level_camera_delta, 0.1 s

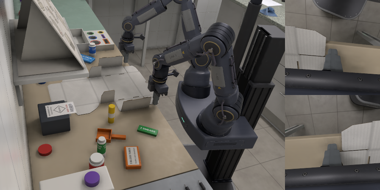R -12 798 1421, 0 100 0, 39 0 -92, 0. L 147 797 1047, 0 100 0, 40 0 -92, 0. Base. Camera 826, 6 59 81, 99 -11 0

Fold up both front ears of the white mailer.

R502513495500500500501 L497513503500500500500 B500500500
